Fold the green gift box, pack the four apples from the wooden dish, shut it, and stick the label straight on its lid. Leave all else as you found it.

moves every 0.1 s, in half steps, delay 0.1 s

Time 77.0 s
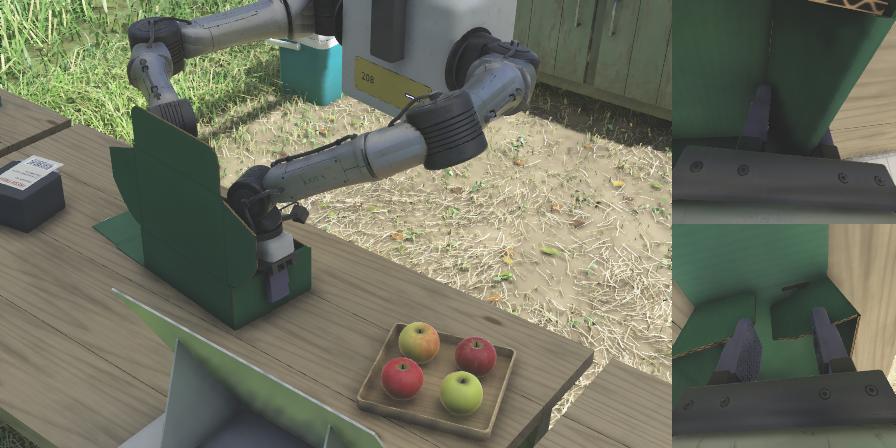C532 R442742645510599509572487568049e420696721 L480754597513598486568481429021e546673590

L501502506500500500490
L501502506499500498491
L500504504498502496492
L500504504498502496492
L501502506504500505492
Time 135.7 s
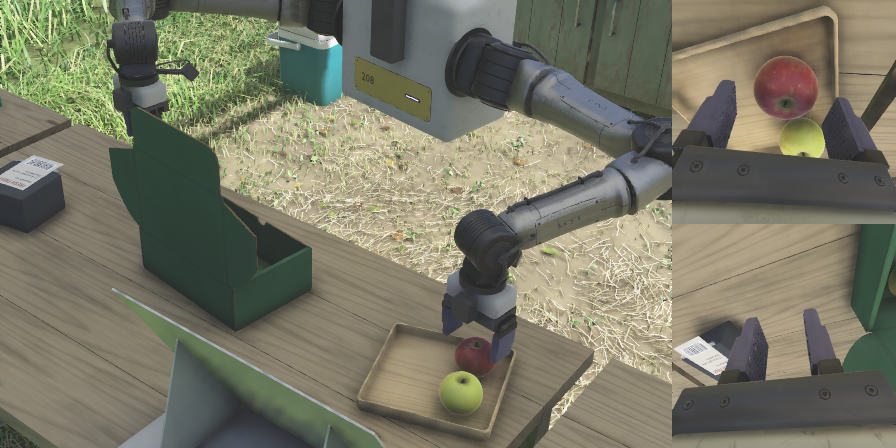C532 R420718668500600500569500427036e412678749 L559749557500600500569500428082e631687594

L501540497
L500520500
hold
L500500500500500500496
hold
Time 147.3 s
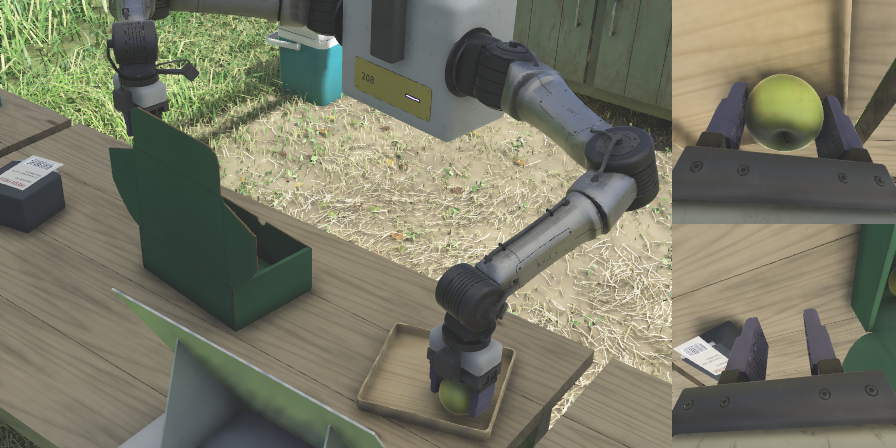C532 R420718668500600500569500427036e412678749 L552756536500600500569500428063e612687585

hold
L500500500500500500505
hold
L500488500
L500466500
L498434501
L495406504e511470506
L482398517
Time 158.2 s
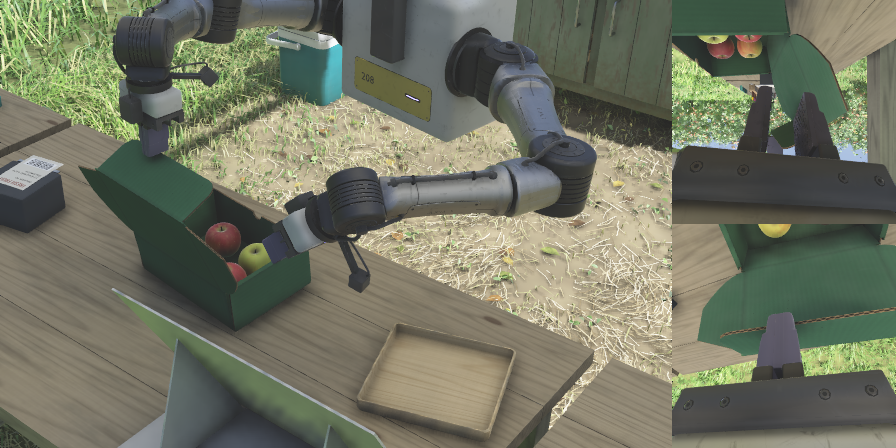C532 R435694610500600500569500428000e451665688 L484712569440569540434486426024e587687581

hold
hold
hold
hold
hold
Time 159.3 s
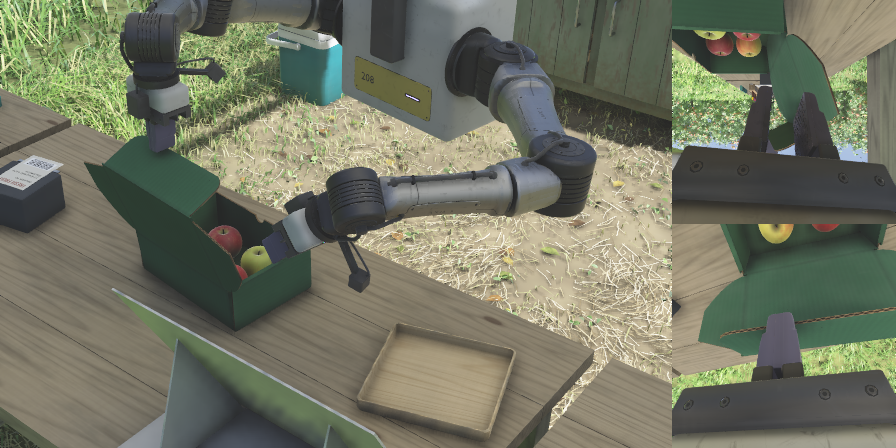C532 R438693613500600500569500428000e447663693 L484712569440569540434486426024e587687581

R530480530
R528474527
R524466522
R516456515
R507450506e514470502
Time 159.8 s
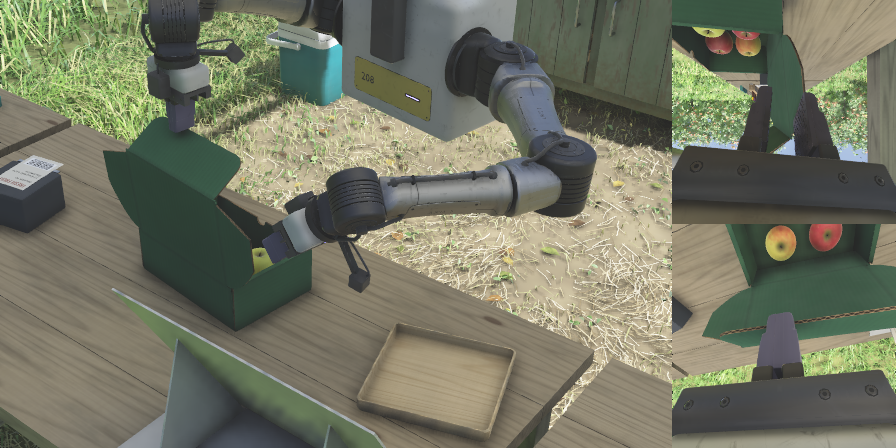C532 R445687620500600500569500428000e441659700 L484712569440569540434486426024e587687581

R503466501
R500488500
hold
hold
hold
R475508474
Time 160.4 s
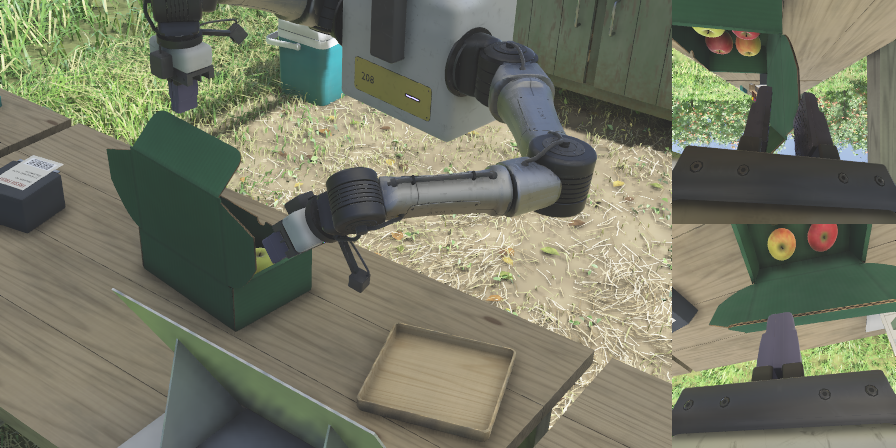C532 R446680621500600500569500428000e443655700 L484712569440569540434486426024e587687581

R448520449
R442544441
R450564450
R469572470
R486564489
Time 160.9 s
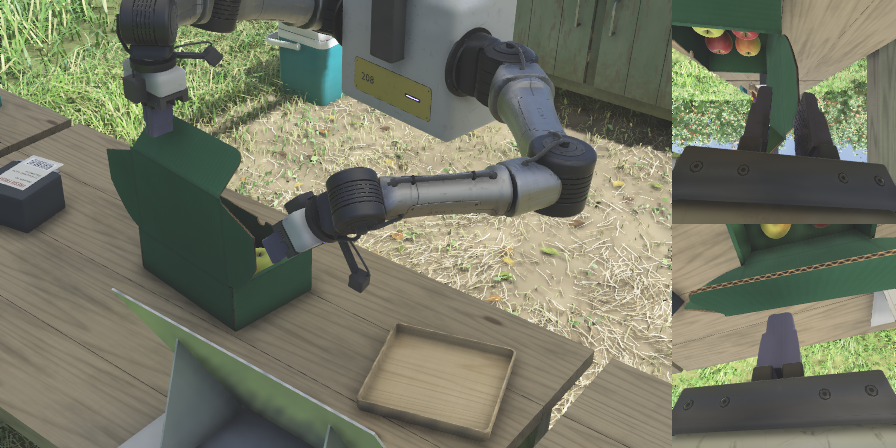C532 R436688611501600500569500428000e453662688 L484712568440569540434486426024e587687581

R495550498
R498540501
R506528504
R515522513e470498525
R533522529
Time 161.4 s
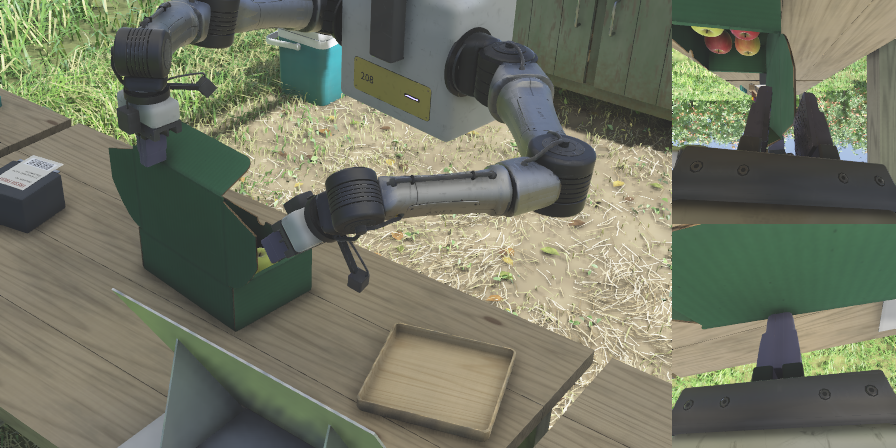C532 R434698609500600500569500428000e450667689 L484711568440569540434485426024e587687581

R547522544
R554526550
R551528547
R544528542
R538524535500498500500
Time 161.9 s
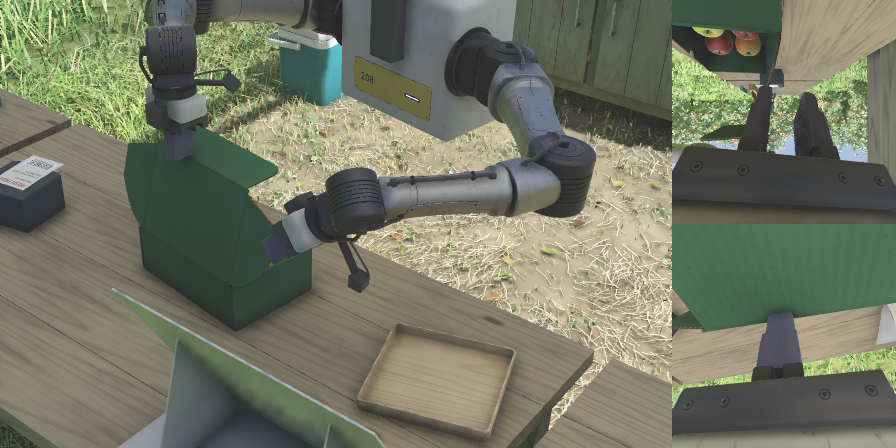C532 R444701619500600500569500428000e438666700 L484712569440569540434486426024e587687581

R524504522496492502500
R506474508490482502500e490482520
R496446500484474503500e494470520
R490434498482470504500e493470523
R486436504480468505500e488474527
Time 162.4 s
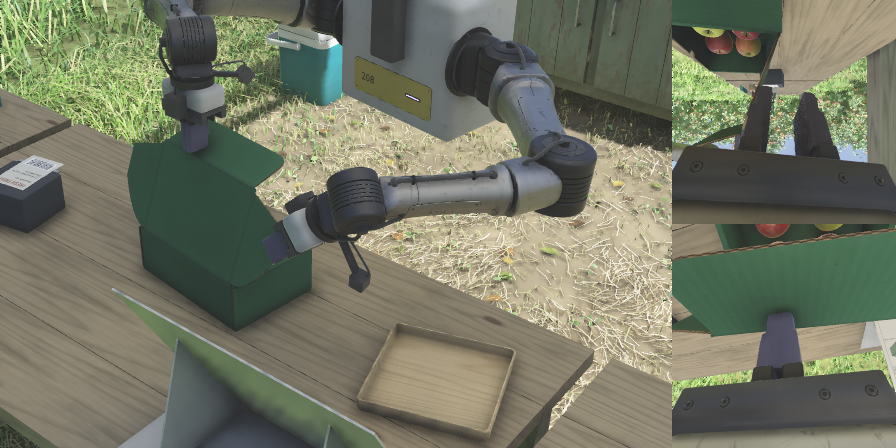C532 R449698624499600494577497436000e433663706 L484712569440569540434486426024e587687581

R482440508480466505500
R473454519480466505500
R468466526482466504500
R460480536482466504500
R457490540479466503524
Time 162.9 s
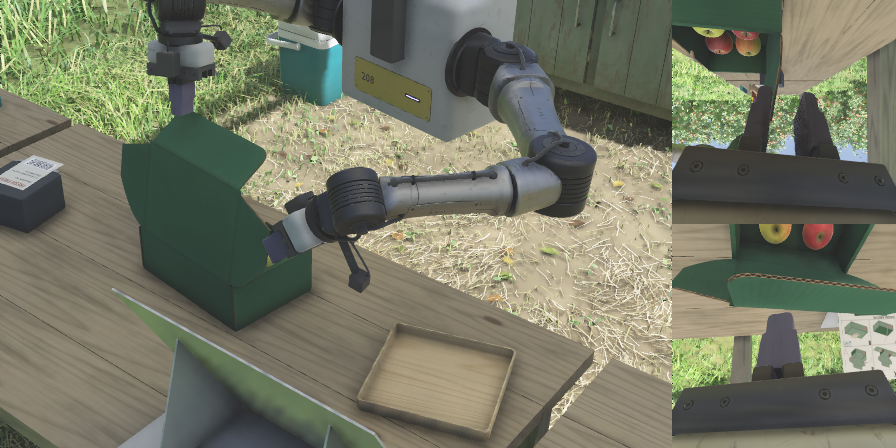C532 R443684627499597476592492462000e428659716 L484712569440569540434486426024e587687581

R455504545479468503500
R455510545480468505500
R455518545482468504500
R456524543482466504500e468538570
R457528544481466502500
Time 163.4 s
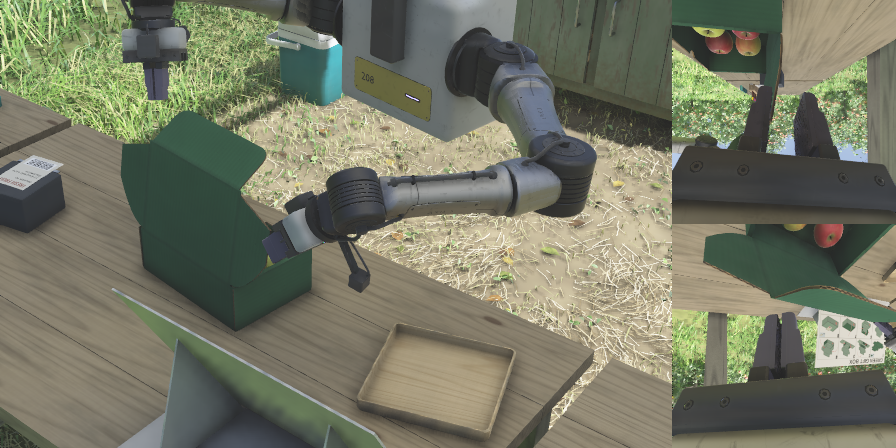C532 R432685638505592460599491492007e418667734 L484712569440569540434486426024e587687581

R457528544479466503500
R457528544480468505500
R458528542480468505500
R461532534480466505500
R462538522480466505500
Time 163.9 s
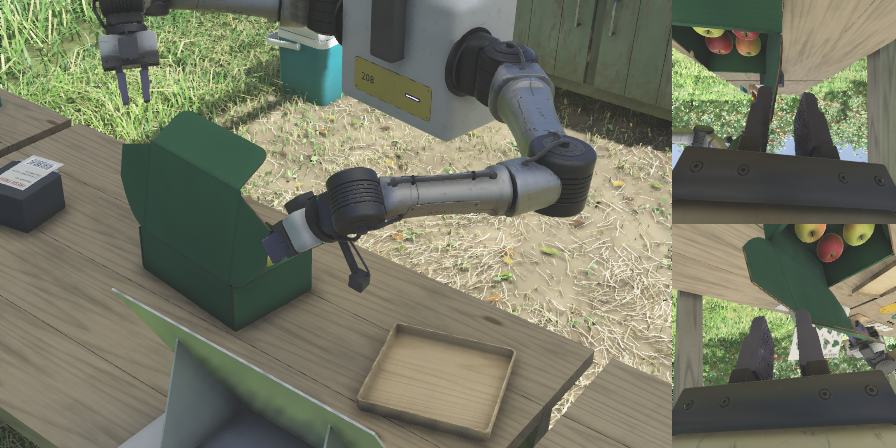C532 R421692650516584448597496523024e412679751 L484712569440569540434486426024e587687581

R468542506482466504500
R471548494482468504500
R476554480479466503500e500544491
R477556473480466505500e502542481
R479550474482472504500
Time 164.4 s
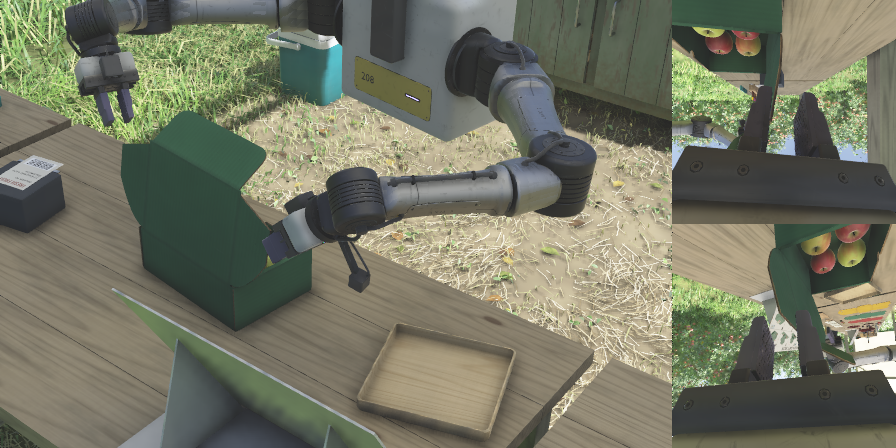C532 R413703651530575441586506551024e411691756 L484712569440569540434486426024e587687581

R484540479486478504500
R490524487490486502500
hold
hold
hold
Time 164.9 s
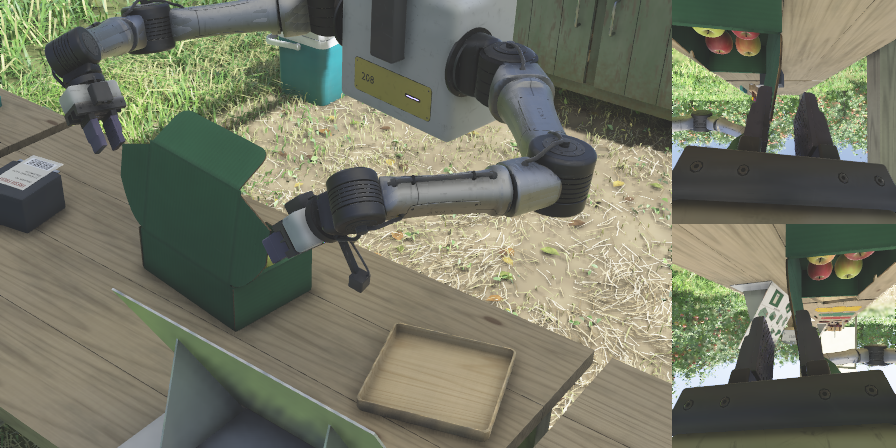C532 R409712646538569439576514564024e412698752 L484712569440569540434486426024e587687581

R509504500495500504500 L504504509495500504500
R519506498493500508500 L504506518493498508500
R525510488494500507500 L494510525494498505500
R527510477 L480512527497498503500e496498500
R530512464497508499500 L466512531499492503500e491494500
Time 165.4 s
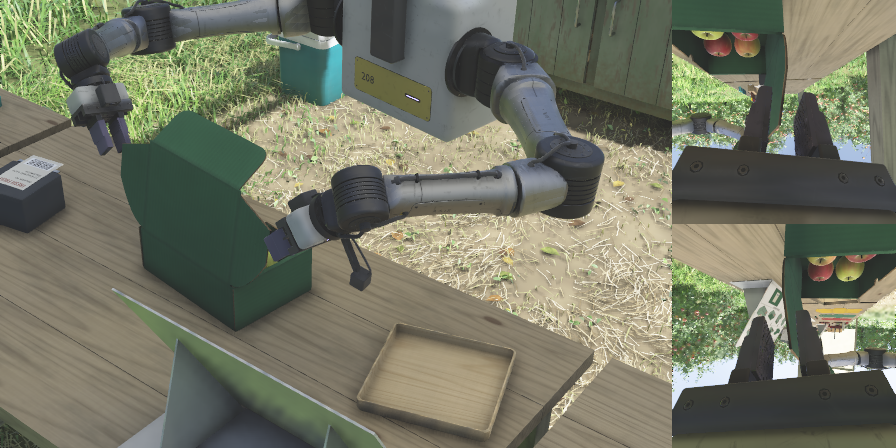C532 R412713646536568436575519563024e412700753 L484713572437568537435481426024e590688581

R531512462497520497490 L463510530502482504490
R527512472496530495500 L473510528504472505500
R520508486496536495500 L485508520507464506500
R513506500493540494500e496488524 L498506514507460506500
R514502507493540494500e496486529 L506504513507460506500
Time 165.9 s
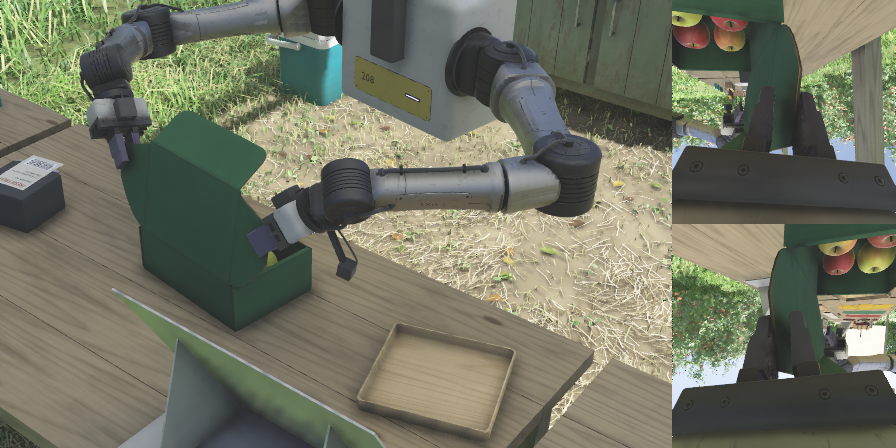C532 R419716638525566429586519547014e412701751 L477716578429565526450481415016e590687581

R513502509493540494500 L511504515504460505500
R515502508495540494500 L512504516504460505500
R517504508495540494500 L509504515507460506500
R516504506495540494500 L508504516507460506500
R518504505493540494500 L504504518507460506500
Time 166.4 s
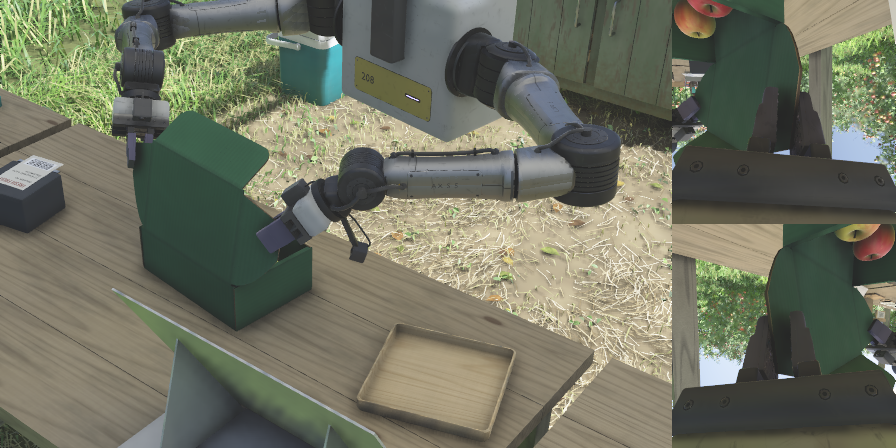C532 R422716640500561421598517513015e411699757 L479717582421561502484483403015e597683582

R519504502494540492500 L504504518507460506500
R519504502494542492500 L502504519507460506500
R520504500495540494500 L500502520507460506500e483510497
R526504499497528497500 L498504525504472505497
R529504500499510498508 L501504526501488502507
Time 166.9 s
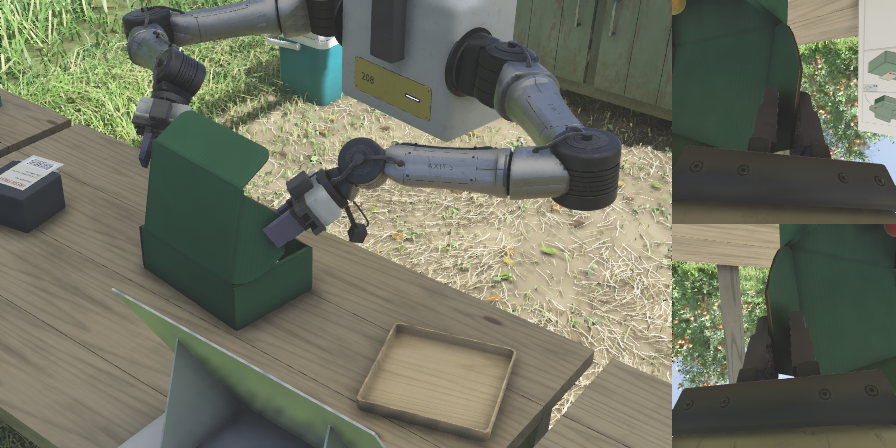C532 R427717641476557422597511478014e412704754 L481717587421558478519489403015e597685582

R508500523503488501500 L521500508499512498500
R483494545506470504500 L544494482497530495500
R465486563507462506500 L560486463495538494500
R460482561507462506516 L560482459495538494510
R447478538506462504500 L537478447495538494500
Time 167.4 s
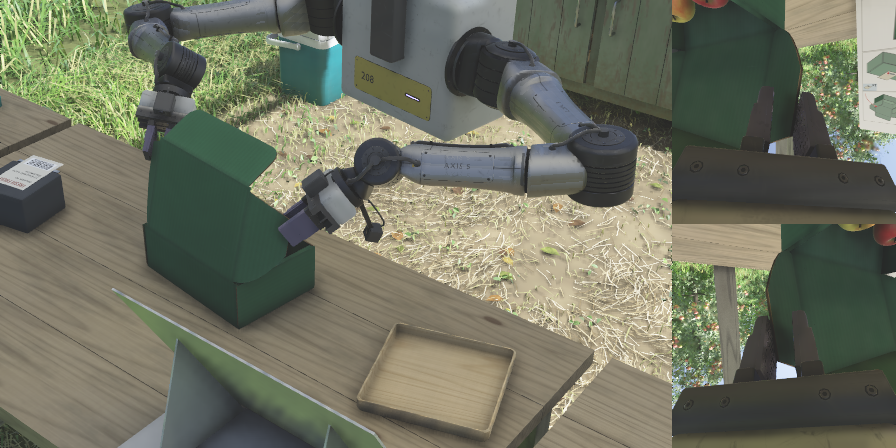C532 R427716649484559421599513490023e411701763 L488717586420559486508487401022e606683584

R435476508506462504518 L505474436493538494518
R434476471505460506500 L470474435494540496500
R444478446505460506500 L446480446494540496500
R470486435505458506500 L434486471493542494500e415498482
R493492437505460506500 L436492495493540494500e414496487
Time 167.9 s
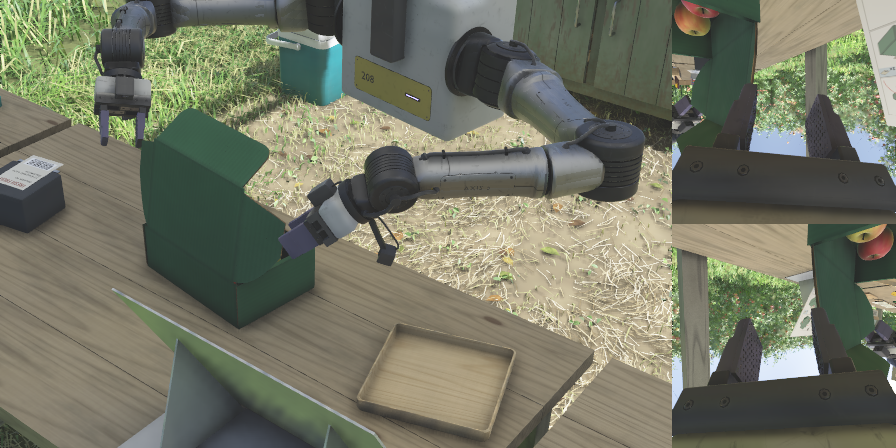C532 R412711649508563422595517524048e411696765 L487711572422562510474483405048e603682583

R504498456503472503500 L456498505497528497500
R503500483501488502500 L482502504499512498500
R502502499
hold
hold
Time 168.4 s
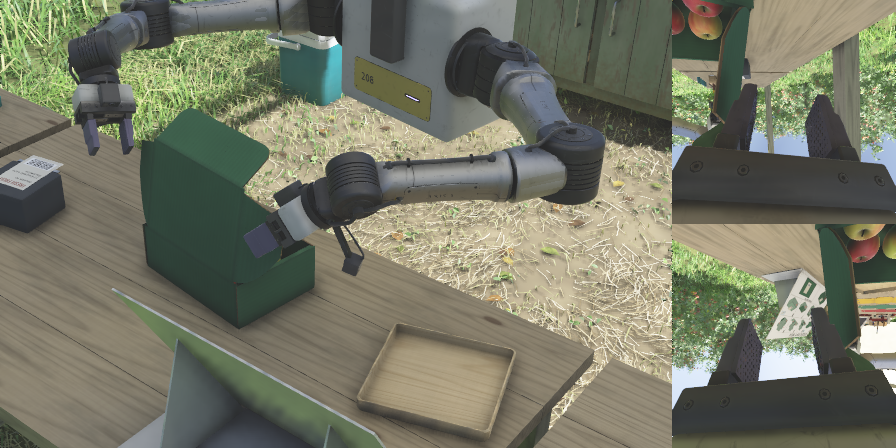C532 R411709640522565427588519543048e411696753 L478710571428565524455481413048e590682581

L499498498
L499498498
R497500499 L501498497
hold
hold
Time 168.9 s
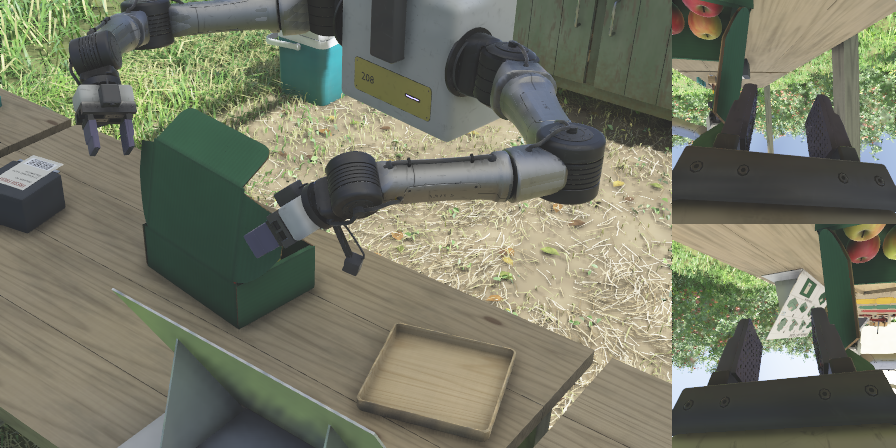C532 R411710640521565427588519543048e411696753 L478710571428565523455481413048e591682581

hold
hold
R511500506502496499500 L499502512499506498500
R523500507504490500500 L498502523500514496500
R533504500505482502500 L492504535498520496500
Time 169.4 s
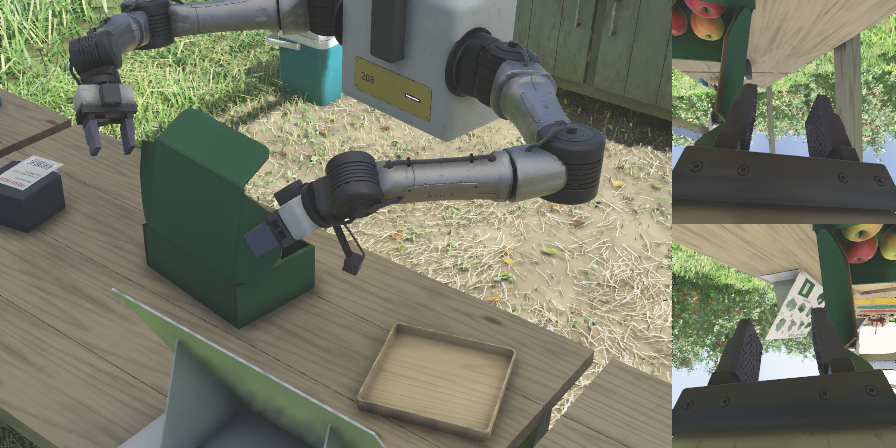C532 R412710640523565428588519545048e411696753 L478710572429566525452481414048e590682581

R538506491503476503500e502494475 L490506540498524496500
R547508487503468503500 L490508549496532495500
R553506486504464505500 L488506554496538495500
R555506481506464504500 L483506554496536495500
R549504477504470505500 L479504549496530495500e456494501
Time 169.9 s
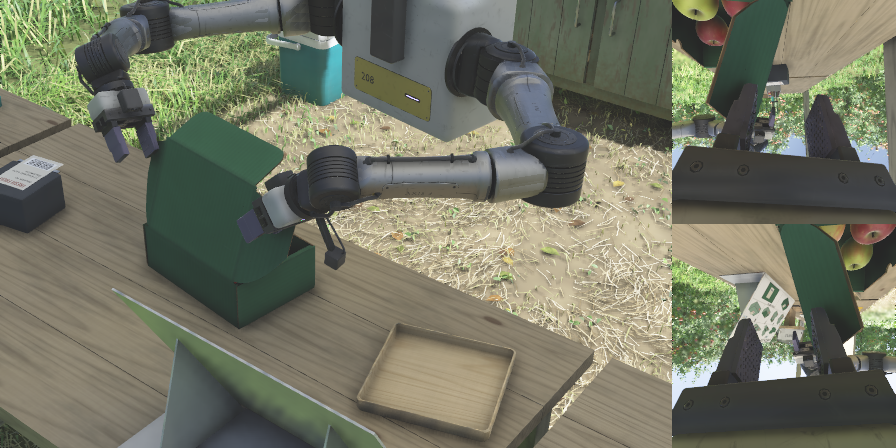C532 R424711638538569438573519566048e412696747 L476711584440569541431481430047e584683581

R541502479 L481504540e470494501
R533504487502496499500 L489504534e489496501
R533516509505502496500 L511516533504498498500e511500499
R536528530506502493500 L531526534506498495500
R540538543509498491500 L544538539510502489500
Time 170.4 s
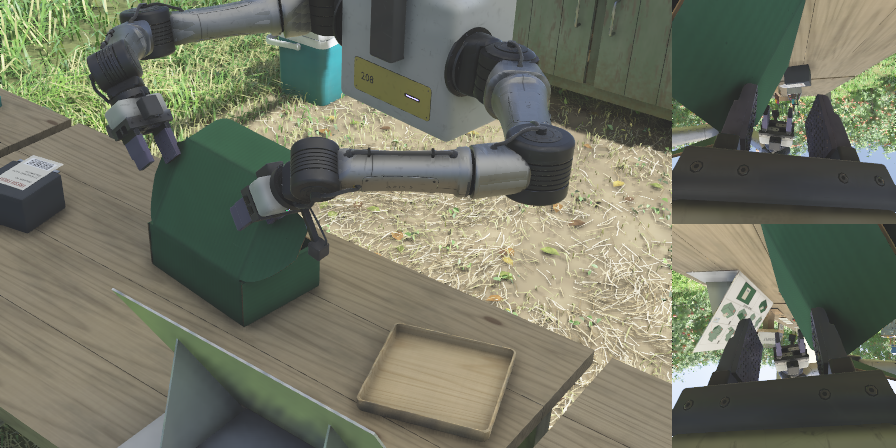C532 R433713636544571444566517573048e413696741 L474713593446570546424483437047e579682581

R545550550515492489500 L550550545511508486500
R549566552518486487500 L555566547514514483500
R551584558517482485500 L560584549513518481500
R550594556514482491500e502540523 L558594548508518485500
R534564539505488497500e501524517 L537562533503514497500
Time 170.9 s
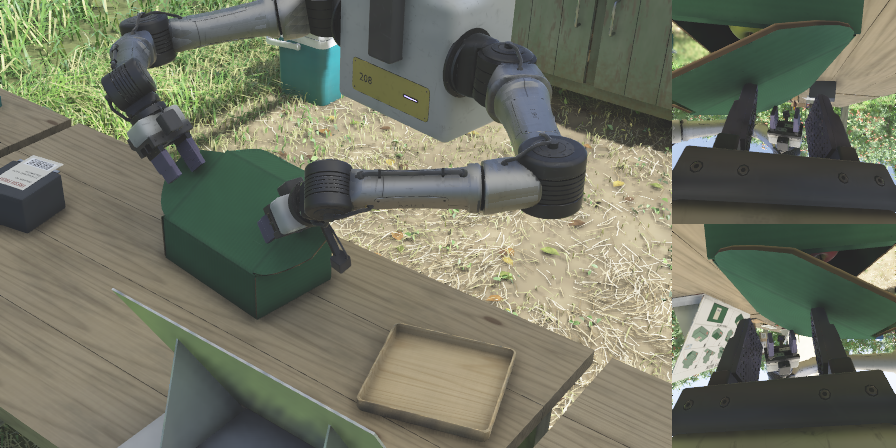C532 R444725647557570457560501580048e413703747 L485725603460571558418499443047e585687581

R509538515501494502500e501516513 L516538510
R497520508e500506513 L509520496
R481496522500506500500 L523496478499492498500
R466476536500514500500e496492524 L534476469499486498500e544482504
R470474530e494486536 L527476472500488500500
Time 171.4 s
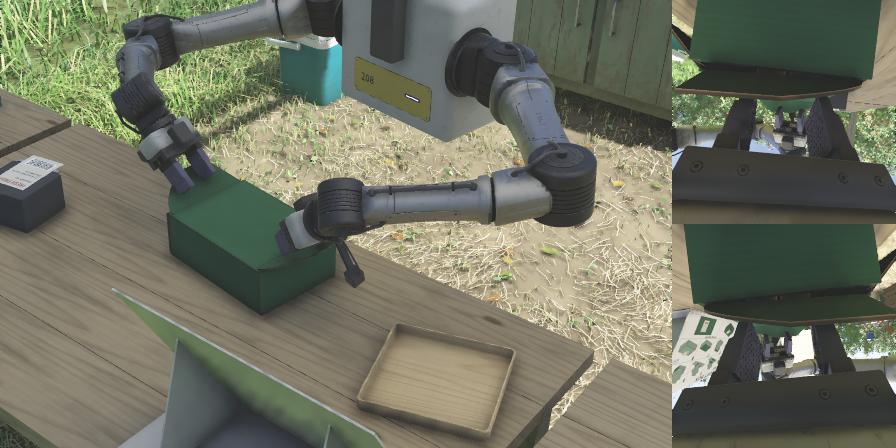C532 R444731652557570458559500581048e413707752 L491731603461571559417500444048e589691581

hold
hold
hold
hold
hold
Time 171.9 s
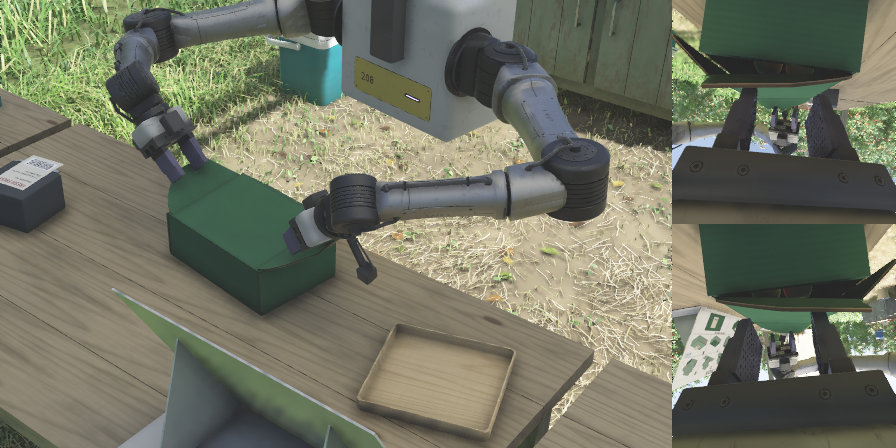C532 R442728655556570456562500579048e412705756 L493728601458570558419500441048e594689581

R493486503 L501486493
R484470503 L499470483
R472456502 L498456472
R463452502 L499452465
R454450501 L499450454
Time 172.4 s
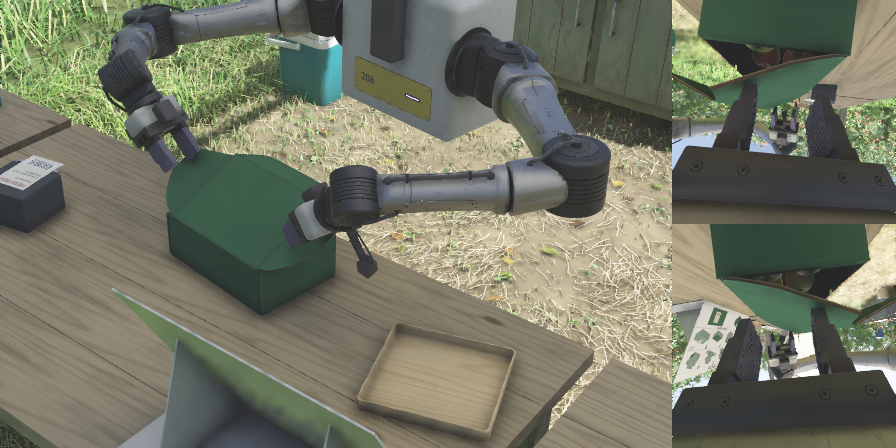C532 R438722655556570456562500579048e412703756 L493722597458571557419500441048e594687581

R448450502 L500452447e487476500
R443460511 L506460442e494478501
R446468521499502503482 L519466445498500501482e510488502
R464480528494506507500 L527478463493494508500
R485488529488512512500 L530488484486488513500
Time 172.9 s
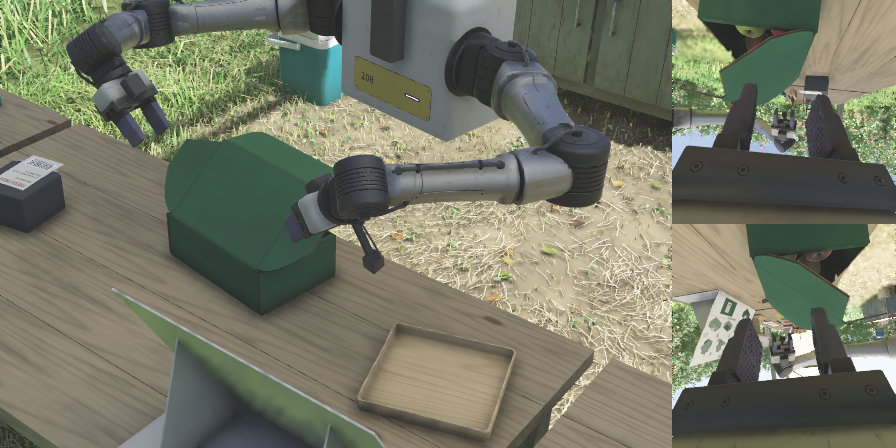C532 R424711658555571455562501578048e411697757 L495711584458571557419499441048e592683581

R501496530483518517500 L530496499483484517500
R509494529481520520500 L528494507482482519500
R515496524479518521500 L525496515481482522500
R522498519479518521500 L520498524480482523500
R530502517479518521500 L518502529480482523500
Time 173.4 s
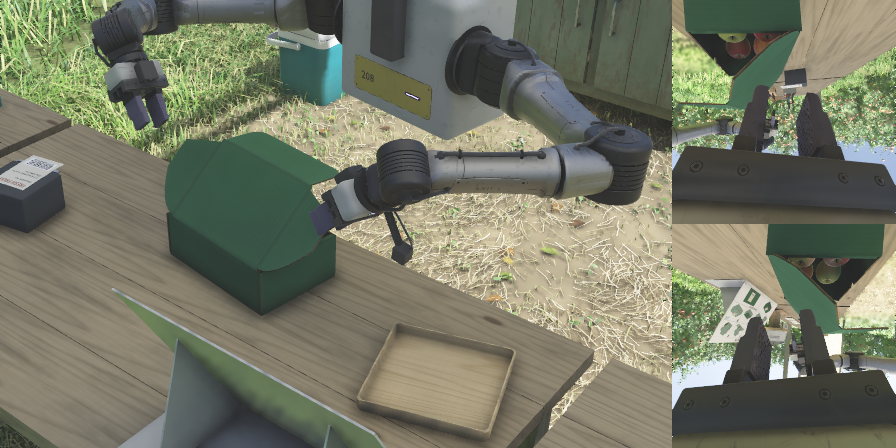C532 R426710665535570437571524566030e412696772 L502710584439569538431477432030e608684584

R535502514479520521500 L516502534480480523500
R537504514479520521500 L514504535481480522500
R536504512480518518500e506494532 L514502535481482522500
R531502510483514517500 L512502530484486518500e540502519
R524500509486512513500 L509502524487488515500e528502513
